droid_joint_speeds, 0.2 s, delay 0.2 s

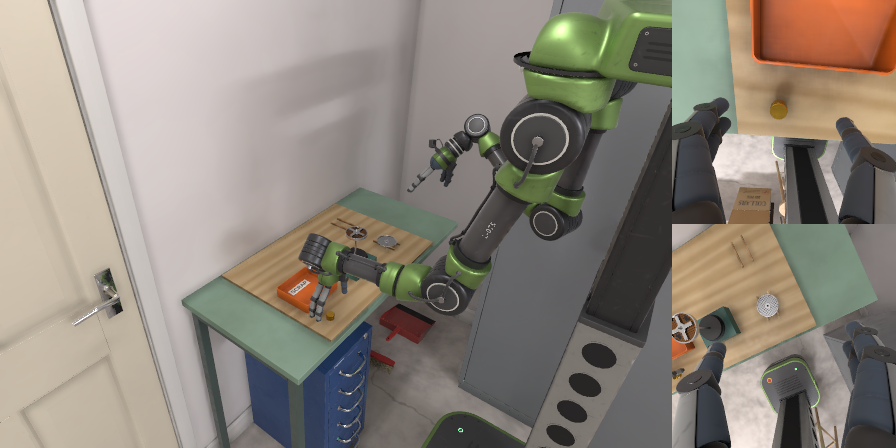R joints 18 -6 130 43 -96 100, 480 -268 1132, 37 -8 -92, -35 -93 -6, 126, tips 0 -75 146, 12 74 147, -12 74 147. L joints 6 9 79 40 -91 83, 528 191 919, 4 -1 -100, -1 -100 1, 118, tips 0 68 146, 12 -67 147, -12 -67 147. Torso joints 812. Base. Camera -57 962 1795, 50 -68 -53, -80 -60 2

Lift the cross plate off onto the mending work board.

[-0.35, 0.16, -0.25, -0.28, 0.14, 0.50, 0.00, 0.000, 0.000, 0.000, 0.000, 0.000, 0.000, 0.000, 0.000, 0.000, -0.10, -0.14, 0.39, 0.07, 0.19, -0.06, 0.00, 0.000, 0.000, 0.000, 0.000, 0.000, 0.000, 0.000, 0.000, 0.000, 0.000, 0.000, 0.000, 0.00]
